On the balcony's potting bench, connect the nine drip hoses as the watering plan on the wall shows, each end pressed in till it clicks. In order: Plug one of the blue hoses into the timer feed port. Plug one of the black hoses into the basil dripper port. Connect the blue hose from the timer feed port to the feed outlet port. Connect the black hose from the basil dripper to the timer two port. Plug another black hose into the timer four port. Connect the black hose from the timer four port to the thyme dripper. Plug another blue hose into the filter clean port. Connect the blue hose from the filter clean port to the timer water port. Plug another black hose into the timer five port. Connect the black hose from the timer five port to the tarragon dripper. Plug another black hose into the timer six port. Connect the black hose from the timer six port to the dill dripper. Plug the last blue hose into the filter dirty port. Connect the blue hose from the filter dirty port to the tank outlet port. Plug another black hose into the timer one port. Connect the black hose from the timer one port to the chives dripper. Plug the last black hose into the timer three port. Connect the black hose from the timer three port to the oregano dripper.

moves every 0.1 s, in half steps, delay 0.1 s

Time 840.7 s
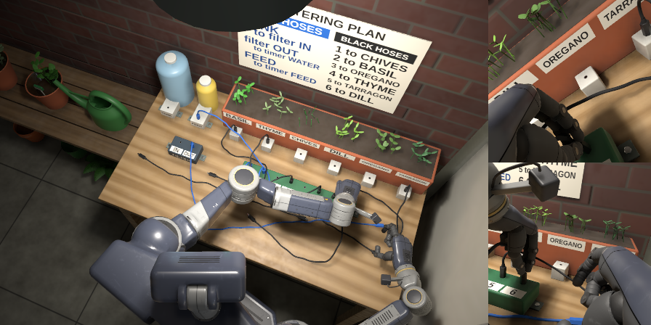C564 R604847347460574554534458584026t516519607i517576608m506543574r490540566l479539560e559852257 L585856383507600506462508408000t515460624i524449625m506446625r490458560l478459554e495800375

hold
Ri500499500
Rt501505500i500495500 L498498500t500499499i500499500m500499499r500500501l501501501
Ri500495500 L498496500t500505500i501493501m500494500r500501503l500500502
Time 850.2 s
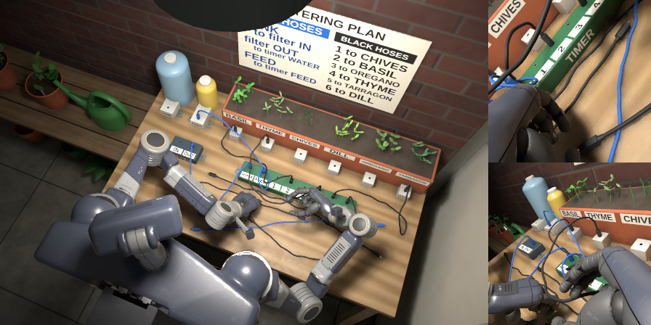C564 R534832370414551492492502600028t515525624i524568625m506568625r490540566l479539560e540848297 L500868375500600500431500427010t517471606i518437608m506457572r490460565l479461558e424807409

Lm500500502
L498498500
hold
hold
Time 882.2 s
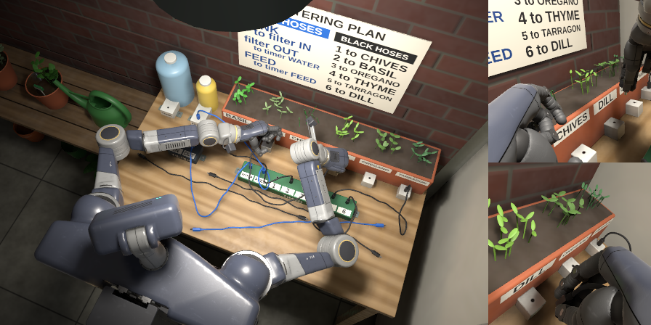C564 R569832409500597524600499505000t516540625i526557627m506545623r490541561l478540555e563813326 L521833424562574476428542444026t516481606i516425608m506456574r490460566l479461559e392806413

R467484465516466498500e502528434 L480490499
R465490464516466498500e496534431 L480490501
R463494462514466498500e490536430 L478490501
R463496462514466498500e485536425 L478490501
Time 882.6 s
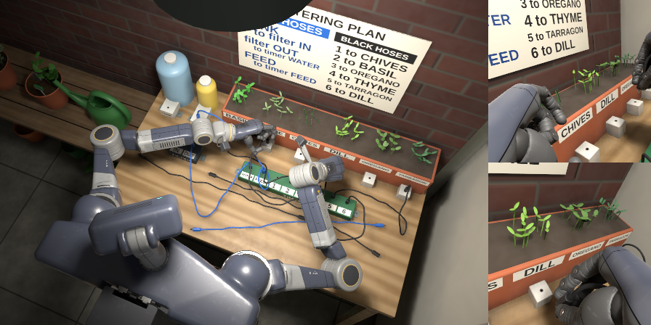C564 R561829402494594535595495530000t516540625i526557627m506545623r490541561l478540555e565819311 L516831424562574476428542444026t516481606i516425608m506456574r490460566l479461559e388805413

R463498462516466498500e477538424 L478490501
R461500464516466498500e469538424 L478490501
R457500463514464500500 L478490501
R451502464512464504500 L478490499
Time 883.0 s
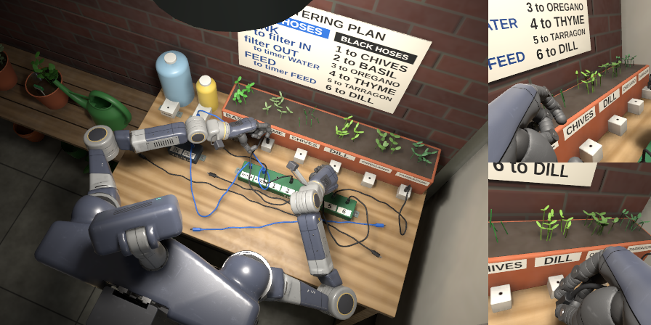C564 R553828394485589543584488553000t517540625i526557627m505545623r490541561l478540555e560827293 L512829425562574476428542444026t516481606i516425608m506456574r490460566l479461559e383805412

R440506467507466509500 L478492501
R428510471502466512500 L479492503
R421514476499466518500e479514477 L479490503
R416518477495468521500e486510486 L478490501
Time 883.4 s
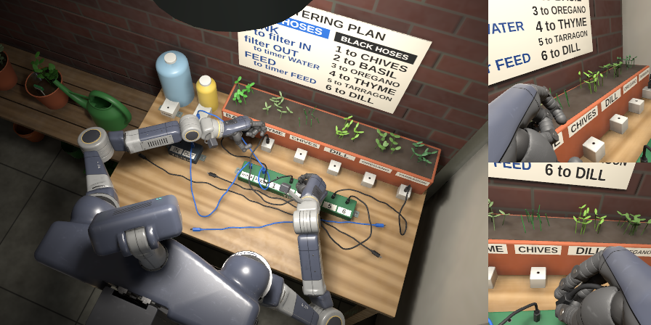C564 R540830387469585542568489573000t517540625i526557627m505545623r490541561l478540555e552834282 L507827425562574476428542444026t516481606i516425608m506456574r490460566l479461559e379805411

R414518479493470521500e489510494 L478490501
R412520480493470521500e486514500 L478490501
R414528479493470521500e480520499 L478490501
R420538480493470519500e472524496 L480490501
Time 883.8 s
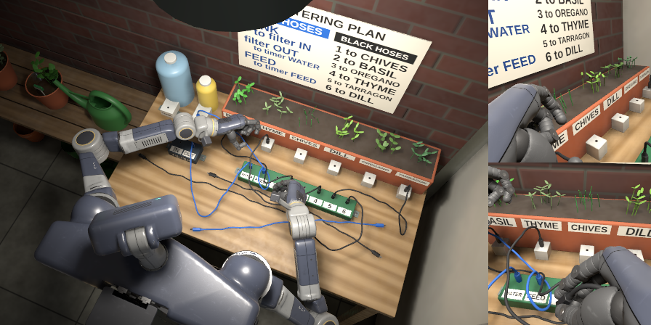C564 R520834382447580528549502587000t517540625i526557627m505545623r490541561l478540555e548837279 L502825426562574476428542444026t516481606i516425608m506456574r490460566l479461559e375805409

R436558482493474517500e460528486 L480490501
R453574487496480514500e449528476 L480492499
R469582489497488510500e452522470 L480492499
R481584491497492506500e477502468 L482492501
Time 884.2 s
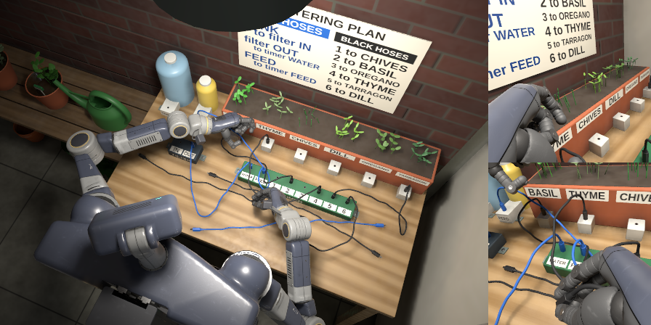C564 R505846377432573513530511595000t517540625i526557627m505545623r490541561l478540555e539843276 L498824426562574476428542444026t516481606i516425608m506456574r490460566l479461559e371806408

R487580492499492504500e509478469 L486494502
R493570493500494502500e530466476 L488494500
R497554495e532468487 L490494498
R498538498e527474496 L492496499
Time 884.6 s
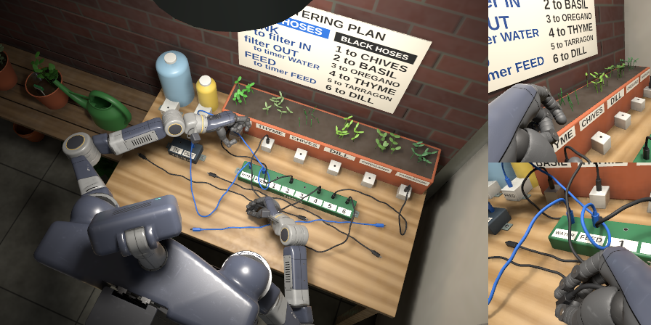C564 R502864376429570508524513596000t517540625i526557627m505545623r490541561l478540555e538839269 L495822427562574476428542444026t516481606i516425608m506456574r490460566l479461559e369806406

R500520498e516486500 L494496499
hold
hold
hold
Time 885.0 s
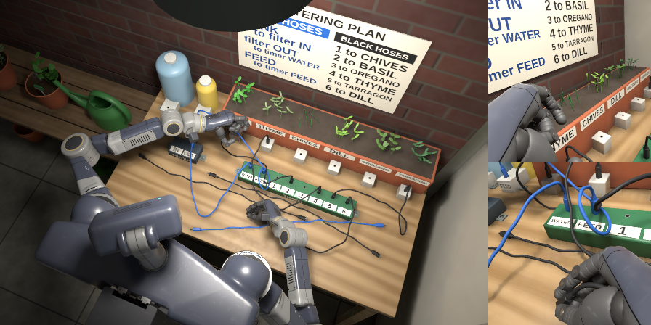C564 R502869376429570508524514596000t517540625i526557627m505545623r490541561l478540555e542836268 L494822427562574476428542444026t516481606i516425608m506456574r490460566l479461559e368806406

R498498498
hold
hold
L500500500
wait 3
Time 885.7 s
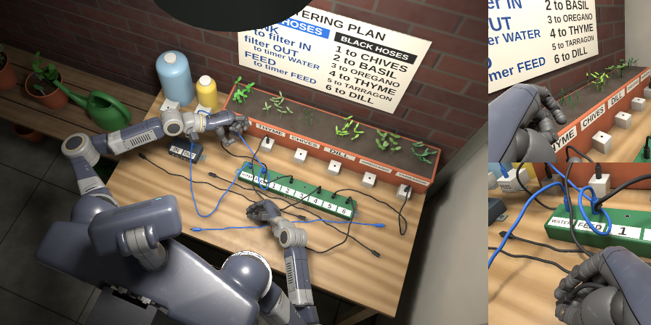C564 R502869376429570508524514596000t517540625i526557627m505545623r490541561l478540555e542836268 L494822427562574475428542444026t516481606i516425608m506456574r490460566l479461559e368806406

Rt499504499i497494498m501505502r500501500
Rt499496500i499500499m501512503r500500502l500500501
Rt499488500i499507499m501521503l501498503
Rt498485500i499510499m501522503l500499504
Rt499489500i498507498m500520502r500500502l501499503
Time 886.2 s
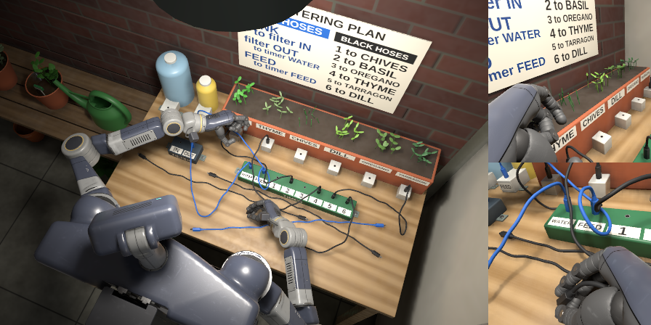C564 R502869376429570508524514596013t516533625i527565627m506556624r490541563l479539557e542836268 L494822427562574476428542444026t516481606i516425608m506456574r490460566l479461559e368806406

Ri497502498m500514501l500500502
Ri496498498m501511501r500500502
Ri495495498
Ri495493498r500500501
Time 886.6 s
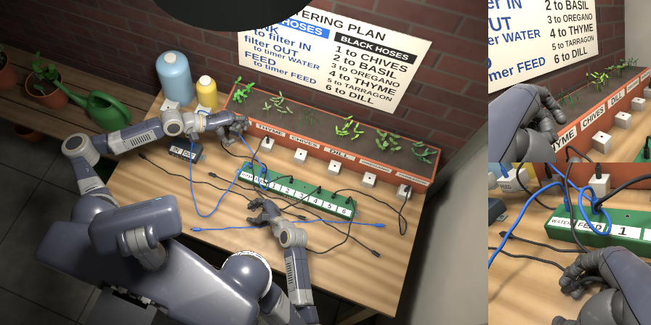C564 R502869376429570508524514596032t515526625i527575626m505570625r490541565l479539559e542836268 L494822427562574475428542444026t516481606i516425608m506456574r490460566l479461559e368806406

Ri495491498
Ri495489498m502504501
Ri495488498
Ri495487498m502504502
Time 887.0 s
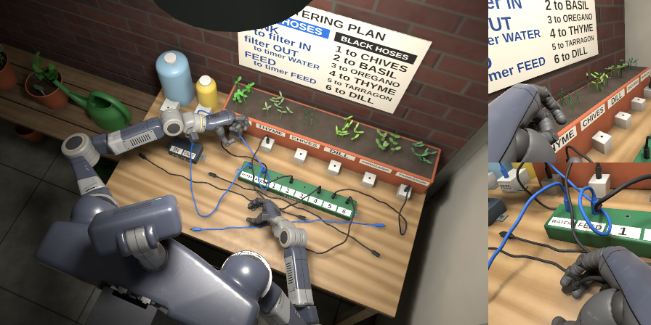C564 R502869376429570508524513596033t515525625i525575625m505570624r490541566l479539560e542836268 L494822427562574476428542444026t516481606i516425608m506456574r490460566l479461559e368806406

Ri495486498m503504502
R503488496i495485498e512490502
R507466495i495485497m503505502e532472503
R509448495i495485497e538464504
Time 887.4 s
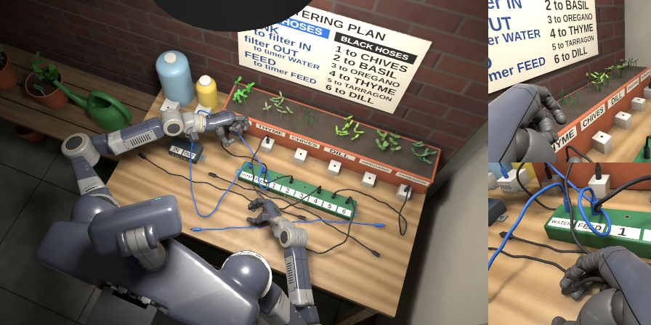C564 R502867375429570508524514596030t515525625i525572626m505567624r490541566l479539560e545833268 L494822427562574476428542444026t516481606i516425608m506456574r490460566l479461559e368806406

R509442493i495485497m504507503
R509444493
R507448495i495484496
R505462497m505508502
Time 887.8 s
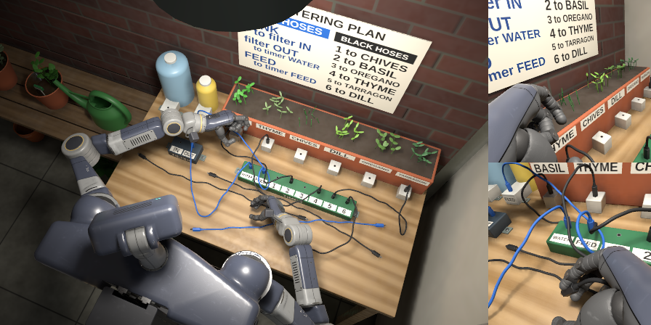C564 R504856374429570508524513596029t515525625i524571626m505566625r490541566l479539560e549829268 L494822427562574476428542444026t516481606i516425608m506456574r490460566l479461559e368806406

Ri495484495m505509502
Ri495483495
R498500498i495483494m506510502
Rm506511502
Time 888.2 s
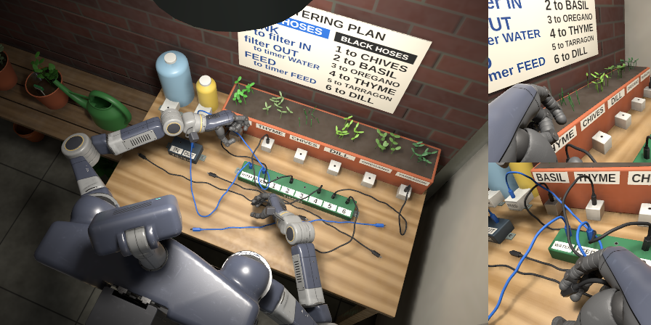C564 R505851374429570508524514596028t515525625i524570626m505566625r490541566l479539560e551827269 L494822427562574475428542444026t516481606i516425608m506456574r490460566l479461559e368806406

Ri495483494
Rm507512503
R500500498i495482494m507513503
hold
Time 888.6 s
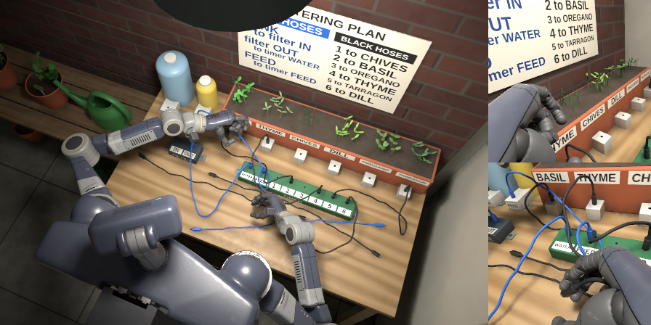C564 R505851374429570508524514596028t515525625i525570626m505565624r490541566l479539560e550827269 L494822427562574476428542444026t516481606i516425608m506456574r490460566l479461559e368806406

R500500498m508514503
Ri494481494
Rm509514503
R498500498m509515503
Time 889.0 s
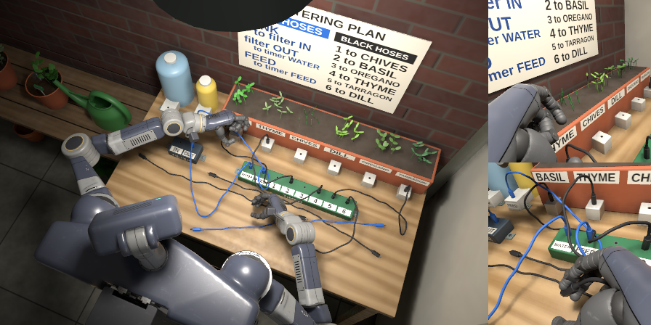C564 R505852374429570508524514596028t515525625i525570626m505566624r490541566l479539560e550827268 L494822427562574476428542444026t516481606i516425608m506456574r490460566l479461559e368806406

R493504493497498493500i494480493
R486508488494496485500i494479493m510515503
R482510485493496481500m510516503
R482510483495496481500i494478493
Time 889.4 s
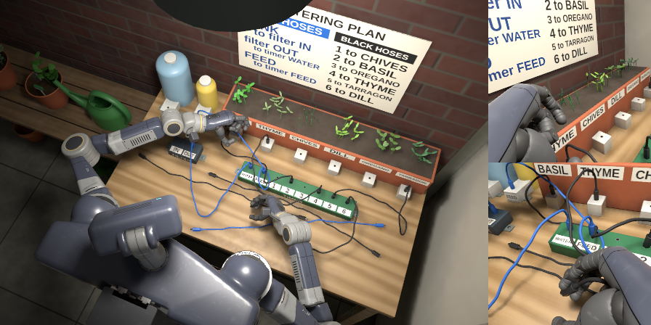C564 R504853372434575505524515596028t515525625i525571626m506566625r490541566l479539560e552826269 L494822427562574476428542444026t516481606i516425608m506456574r490460566l479461559e368806406

R482512483495494481500i494478492m510516503
R480512483493494481500i493477492m511516503
R480512483493494481500m511517503
R482514485493494483500i493476492
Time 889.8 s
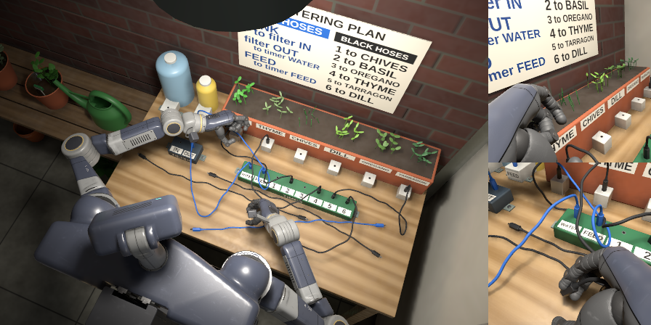C564 R500857368448585498522516596029t515525625i526571626m506567625r490541566l479539560e555825274 L494822427562574476428542444026t516481606i516425608m506456574r490460566l479461559e368806406

R484520487494496485500
R487528490496498489500i493475491m511518503
R493530493497498493500m512518503
R499528496i493474491
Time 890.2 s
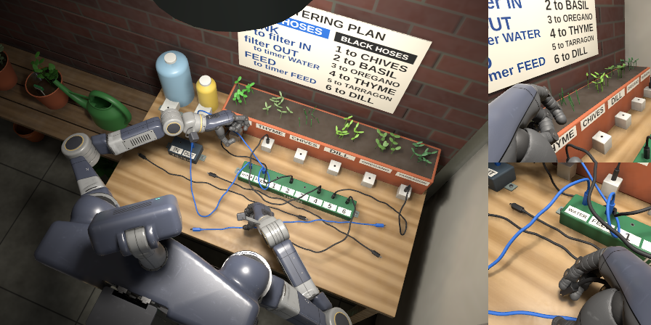C564 R498863366455589493521518596029t515525625i526571626m506567625r490541566l479539560e556826277 L494822427562574476428542444026t516481606i516425608m506456574r490460566l479461559e368806406

R500516498i493474490
Ri493473490m512519503
hold
Ri493472490
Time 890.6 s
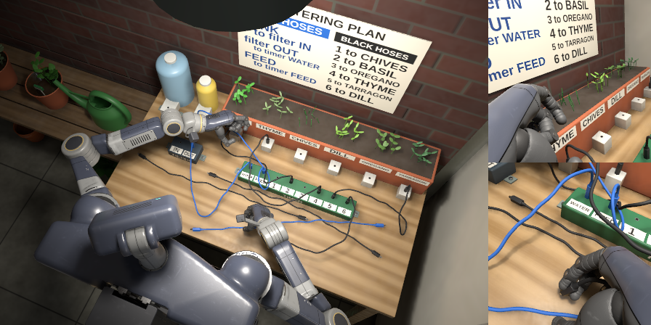C564 R498865366455589493521518596029t515525625i526571626m506567625r490541566l479539560e555827277 L494822427562574476428542444026t516481606i516425608m506456574r490460566l479461559e368806406

R498500498i494472489m513520503
Ri499499500m500502500
Rt512506500i501513501m501508502r500499502
Rt537521494i504539495m501534505r499501522l501498506
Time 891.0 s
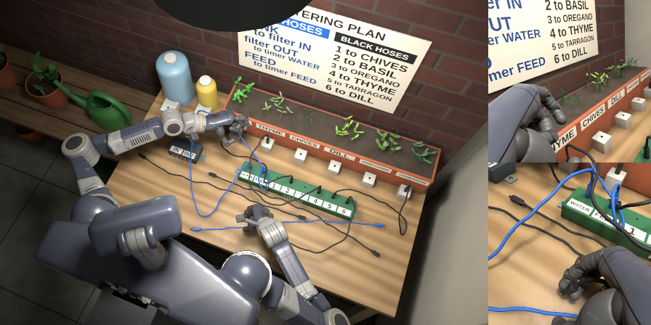C564 R498865366455589493521518596029t515525625i526572626m506567625r490541566l479539560e555827276 L494822427562574476428542444026t516481606i516425608m506456574r490460566l479461559e368806406

Rt550540479i507560479m501566493r495531551l495511534
Rt537555464i506555471m500575473r489583543l481550543
Rt515545467i503534475m499548476r488601507l470582515
Rt504523481i501515484m499526477r492573480
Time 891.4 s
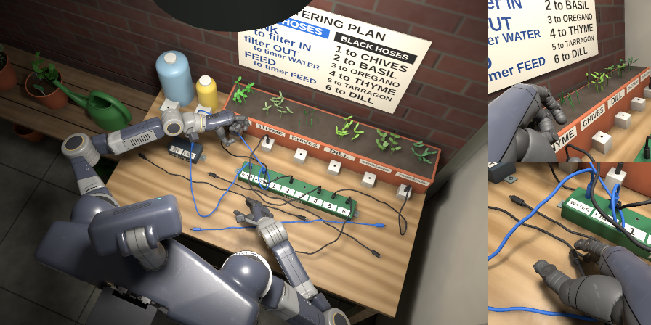C564 R498865366455589493521518596052t569572599i534637604m506642613r483594622l467566604e555827276 L494822427562574476428542444026t516481606i516425608m506456574r490460566l479461559e368806406

Rt500508493r497532477l490537478
Rr499510488l499512488
Rt499502499
Rt499501500
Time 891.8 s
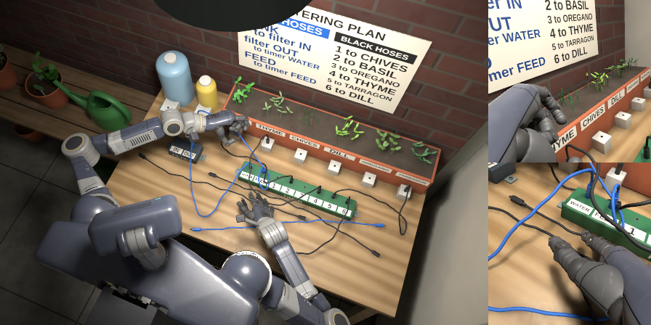C564 R498865366455589493521518596049t570587587i534644596m505657598r477646595l451623583e555827276 L494822427562574476428542444026t516481606i516425608m506456574r490460566l479461559e368806406

Rr500501499
hold
hold
hold
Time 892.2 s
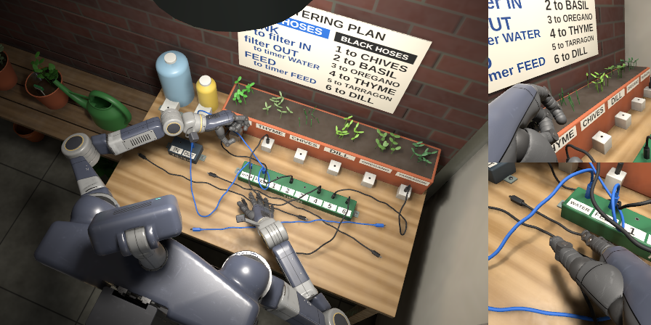C564 R498865366455589493521518596048t569588587i534644596m505657597r477648593l451624582e555827276 L494822427562574476428542444026t516481606i516425608m506456574r490460566l479461559e368806406

hold
hold
R497494491494500501500
R492490485487500504500
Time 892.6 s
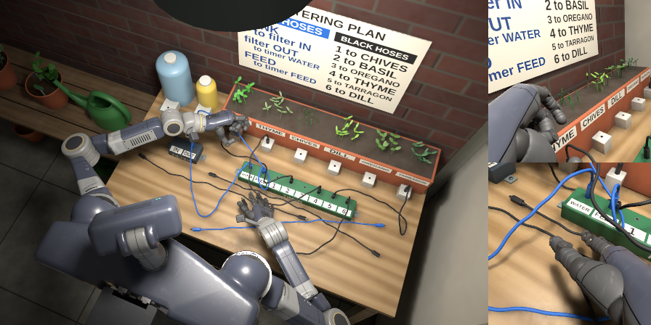C564 R498865366455589493521518596048t569588587i534644596m505657597r477648593l451624582e555827276 L494822427562574476428542444026t516481606i516425608m506456574r490460566l479461559e368806406

R491488482483500504500
R491488480483500504500
R491488480483500504500
R491488480483500504500
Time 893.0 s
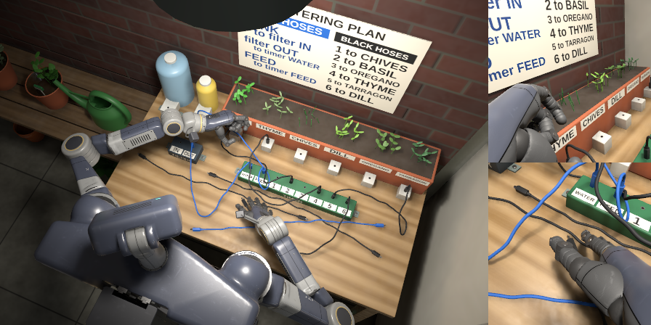C564 R496862362453586482520530593048t569588587i534644596m505657597r477648593l451624582e558825281 L494822427562574476428542444026t516481606i516425608m506456574r490460566l479461559e368806406

R491488482483500504500
R491488482483500504500
R491488480483500504500e514488524
R493486481485500504500
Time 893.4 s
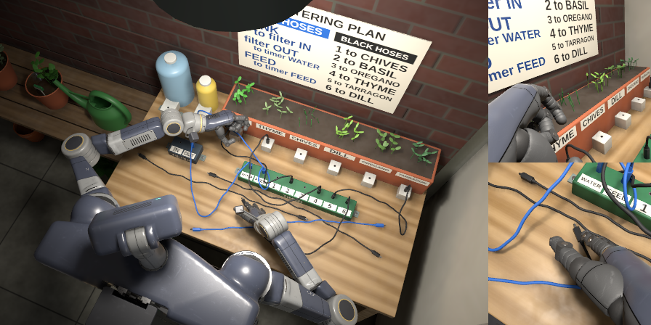C564 R494860357451582471520543588048t569588587i534644596m505657597r477648593l451624582e560824286 L494822427562574476428542444026t516481606i516425608m506456574r490460566l479461559e368806406

R494470487490500502500
R495452491493500503500
R497448495
R498454498
